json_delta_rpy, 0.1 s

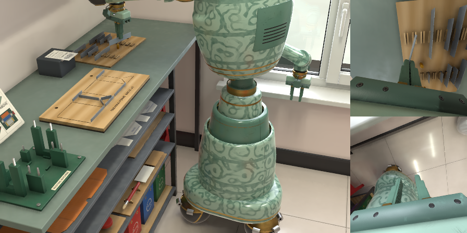R 3 -377 549, 1 1 -100, -87 -50 -1, 30. L 469 305 894, 1 -1 -100, 97 23 1, 1. Base. Camera -1242 1246 1652, 69 -50 -52, -59 -80 -2

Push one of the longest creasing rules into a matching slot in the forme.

{"left": {"position": {"x": -16.6, "y": 17.1, "z": 0.5}, "rotation": {"roll": 0.0, "pitch": -0.2, "yaw": -4.4}, "grip": 0.00}}
